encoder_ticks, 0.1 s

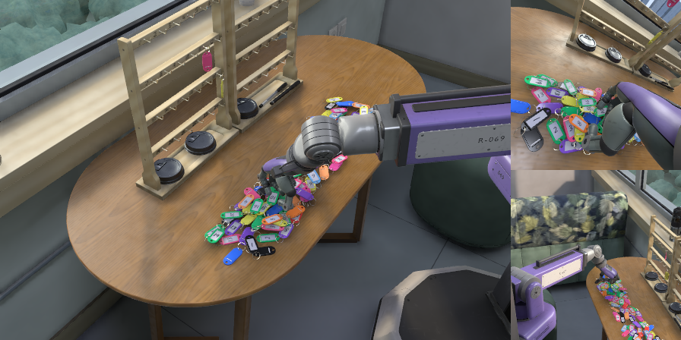R joints 8 84 10 -22 -65 67, 601 -122 50, 4 19 -98, 40 -90 -16, 15, tips 17 25 104, 17 71 105, 6 37 87, -8 31 78, -18 32 70. Torso joints 554. Camera 766 621 837, -12 -73 -67, -99 16 0
2138,3004,10,1793,1306,2809,15,17,25,104,17,71,105,6,37,87,-8,31,78,-18,32,70,554

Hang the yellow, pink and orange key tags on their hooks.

2129,3005,20,1783,1283,2804,12,17,27,104,17,68,105,6,37,87,-9,31,78,-18,32,71,554
